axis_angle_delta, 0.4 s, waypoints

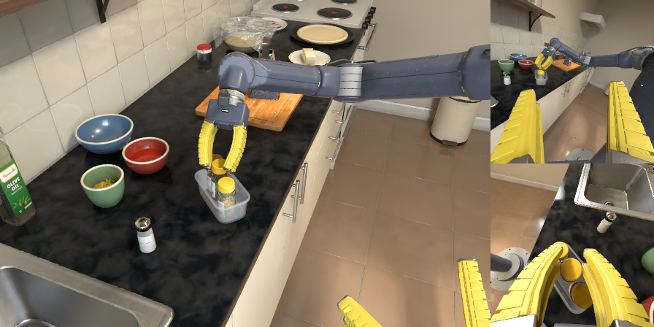R 663 -294 126, 23 71 -67, 95 -31 0, 35. L 443 162 286, 2 -100 -7, -93 -4 36, 110. Camera 650 438 689, -6 -80 -60, -100 7 0

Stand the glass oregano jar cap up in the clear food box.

right position: 0.0 0.0 -2.0; rotation: -0.26 0.12 -0.96 0.4; gripper: 5.1
left position: 0.0 0.0 0.0; gripper: 11.0
